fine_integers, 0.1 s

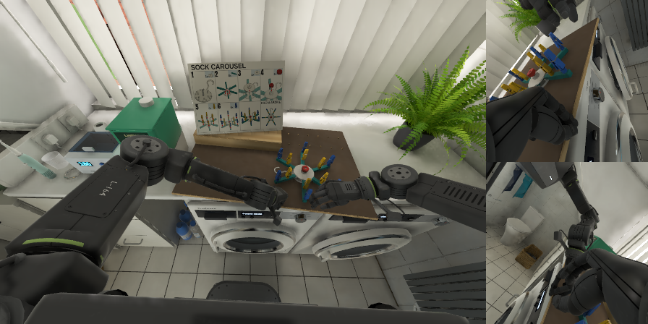R 360 -223 117, -1 42 -91, 0 91 42, 26, tips 13 20 104, 20 59 105, 5 58 105, -8 34 55, -18 33 50. L 403 -114 12, -1 0 -100, -64 77 0, 0, tips 13 -33 104, 19 -39 105, 4 -27 96, -8 -35 51, -18 -34 46. Base. Head 2 49. Camera 126 2 583, 65 3 -76, 4 -100 0
36036,-22251,11735,-31,-30624,-6699,2576,1304,1996,10439,2009,5851,10542,548,5816,10486,-845,3397,5541,-1817,3285,4958,40252,-11373,1233,10707,-29423,8,0,1337,-3253,10424,1933,-3923,10451,403,-2743,9563,-845,-3451,5084,-1816,-3390,4594,0,0,0,391,8595

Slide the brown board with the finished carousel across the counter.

36107,-22354,11675,-36,-30616,-6722,2608,1319,1953,10435,2006,5837,10538,550,5821,10483,-849,3399,5557,-1795,3286,4959,42457,-11278,1208,10684,-29536,29,0,1301,-3828,10280,1891,-3981,10505,421,-4108,10467,-857,-3459,5074,-1790,-3390,4581,-20,-10,-2,387,8595
